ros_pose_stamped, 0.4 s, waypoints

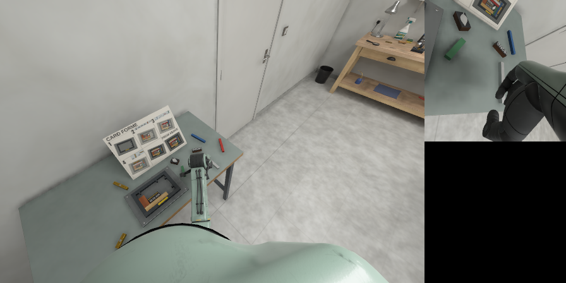R 515 -262 93, -27 -18 -95, 91 -37 -19, 15, tips 23 32 129, 23 80 131, 8 53 89, -13 48 80. Base. Head -31 50. Camera 96 -41 939, 55 -34 -77, -52 -85 0
pose: {position: {x: 0.5147, y: -0.2616, z: 0.0931}, orientation: {x: -0.810, y: -0.562, z: 0.166, w: 0.003}}
gripper: {position: 0.0147}
thumb: {thumb_x: 0.0225, thumb_y: 0.0324, thumb_z: 0.1286}
index: {index_x: 0.0230, index_y: 0.0800, index_z: 0.1307}
middle: {middle_x: 0.0081, middle_y: 0.0525, middle_z: 0.0894}
ring: {ring_x: -0.0134, ring_y: 0.0483, ring_z: 0.0796}
base: {forward: 0.0000, left: 0.0000, turn_left: 0.000}
head: {pan: -0.550, tilt: 0.873}

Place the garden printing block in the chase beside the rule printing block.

pose: {position: {x: 0.5153, y: -0.2607, z: 0.0930}, orientation: {x: -0.807, y: -0.565, z: 0.169, w: 0.001}}
gripper: {position: 0.0148}
thumb: {thumb_x: 0.0226, thumb_y: 0.0323, thumb_z: 0.1286}
index: {index_x: 0.0234, index_y: 0.0800, index_z: 0.1306}
middle: {middle_x: 0.0081, middle_y: 0.0526, middle_z: 0.0896}
ring: {ring_x: -0.0134, ring_y: 0.0483, ring_z: 0.0797}
base: {forward: 0.0041, left: -0.0001, turn_left: -0.031}
